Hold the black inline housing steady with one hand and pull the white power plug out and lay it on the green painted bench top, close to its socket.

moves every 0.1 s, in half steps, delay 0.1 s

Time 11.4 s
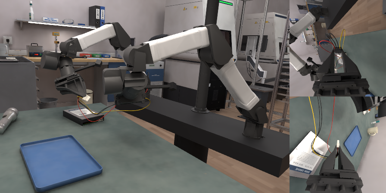C513 R445552455539566436481437425007 L493549450481548585522587456022

hold
R492506473499502518500 L505510488490500499500
R495514455501506525500 L498520473478500509500
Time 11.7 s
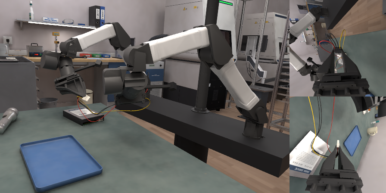C513 R445552455539566435482437425007 L493549450481548585522587456022

R502522433503508532500 L494532456464500518500
R514526417503508535500 L491540442453500527500
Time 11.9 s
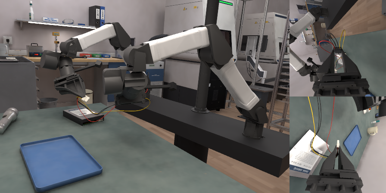C513 R444553454537567435483436425007 L493549449481550585522586455022

R519522409500510535500 L489540427445500533500
R516514403496512537500 L485534413436498539500
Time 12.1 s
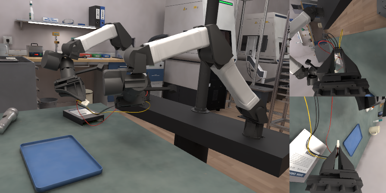C513 R446556449533570437487437424007 L493553447480555581521583449022

R515508402491514536500 L479530405434496539500
R515502402489518536500 L476530399432494538500
